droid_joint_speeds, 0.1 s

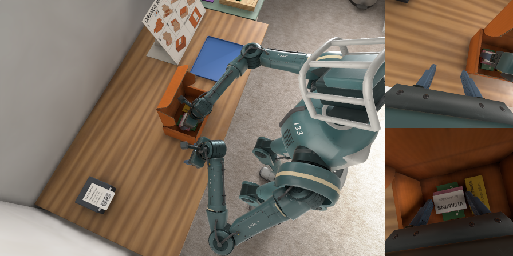R joints 76 10 -91 81 52 -77 76, 550 11 46, 42 -1 -91, 0 -100 1, 79. L joints 48 46 -49 128 44 -99 59, 454 188 137, 50 -1 -86, -1 -100 0, 60. Torso joints 373. Base. Camera 266 474 1171, 20 -35 -91, -93 -37 -6

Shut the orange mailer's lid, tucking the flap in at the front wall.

[0.28, 0.20, 0.28, 0.44, 0.25, -0.44, -0.01, 0.32, 0.01, -0.01, 0.00, -0.01, 0.00, 0.00, -0.01, 0.46, -0.002, 0.000, 0.000, 0.00]
